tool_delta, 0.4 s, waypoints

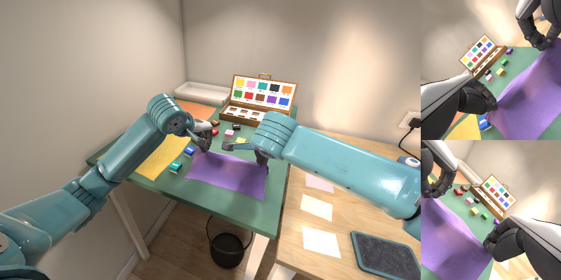R 144 377 393, 5 99 11, 35 -12 93, 0, tips 17 48 120, 22 53 125, 5 52 124. L -22 390 462, 4 100 8, -48 9 -87, 0, tips 16 -49 124, 20 -63 125, 4 -57 125. Base. Head 32 37. Camera 465, 0 61 80, 100 0 0

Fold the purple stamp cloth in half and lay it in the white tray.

R499508478494500498500t502518490i497481490m500493496 L499492467508500501500t503472485i500520493m501510495
